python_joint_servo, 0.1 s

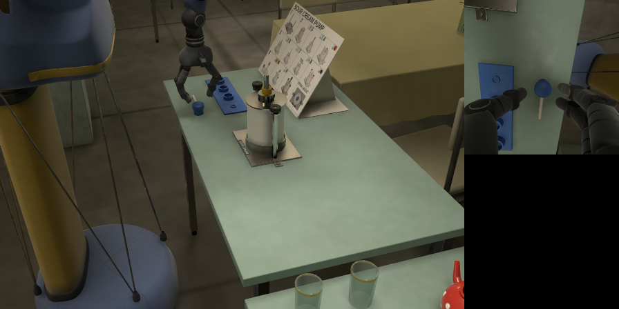R joints 92 4 -118 127 -65 -15 19, 420 79 80, 0 0 -100, -99 -17 0, 56, tips 0 -39 176, 15 39 178, -15 39 178. Torso joints 786. Base. Camera 336 -1520 876, 10 83 -55, 99 -14 -3
arm.servo_j([1.612, 0.074, -2.066, 2.221, -1.142, -0.257, 0.337])
arm.gripper.move(0.056)
arm.move_thumb(0.000, -0.039, 0.176)
arm.move_index(0.015, 0.039, 0.178)
arm.move_middle(-0.015, 0.039, 0.178)
torso.move(0.786)
base.move(0.000, 0.000, 0.000)

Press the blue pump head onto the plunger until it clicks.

arm.servo_j([1.606, 0.072, -2.068, 2.218, -1.140, -0.263, 0.336])
arm.move_middle(-0.015, 0.038, 0.178)
